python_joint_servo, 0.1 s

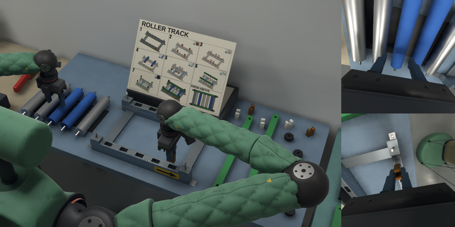R joints 117 58 -115 136 -82 80 -17, 539 -225 119, 0 -1 -100, -100 0 0, 16. L joints 97 69 -97 124 -88 88 -124, 623 346 87, 0 0 -100, 1 -100 0, 57. Torso joints 592. Base. Camera -389 -682 1322, 65 32 -69, 43 -90 -1
right.servo_j([2.039, 1.021, -2.003, 2.371, -1.434, 1.390, -0.288])
right.gripper.move(0.016)
left.servo_j([1.693, 1.201, -1.693, 2.167, -1.543, 1.535, -2.171])
left.gripper.move(0.057)
torso.move(0.592)
base.move(0.000, 0.000, 0.000)

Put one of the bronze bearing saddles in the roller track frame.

right.servo_j([1.998, 1.018, -2.020, 2.376, -1.488, 1.359, -0.275])
right.gripper.move(0.000)
left.servo_j([1.693, 1.201, -1.693, 2.168, -1.543, 1.535, -2.171])
